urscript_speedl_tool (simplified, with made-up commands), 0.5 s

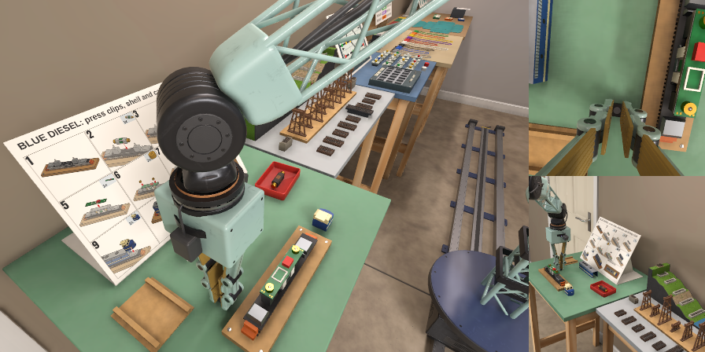R -66 478 270, 0 100 0, 84 0 -54, 13. Camera 505, 1 62 78, 100 -1 0

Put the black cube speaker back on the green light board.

speedl(in_tool([0.033, 0.040, -0.095, 0.00, 0.00, 0.00]), a=5)
rq_move(242)
